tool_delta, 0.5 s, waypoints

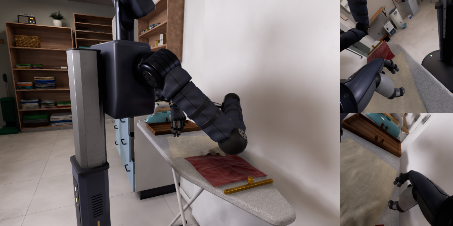R 268 338 1008, 0 100 -1, -7 1 100, 50, tips 15 14 124, 24 79 125, 6 79 125, -10 40 66, -21 39 60. L 35 337 1004, 0 100 0, -24 0 97, 51, tips 15 -14 125, 24 -80 126, 6 -80 125, -10 -40 66, -21 -39 59. Base. Camera 1289, 1 23 97, 100 -3 0

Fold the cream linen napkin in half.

R507509548500500494499t500500500i500500500m500500500r500500500l500500500 L507483547500500513501t499500500i500500500m500501500r500500500l500500500
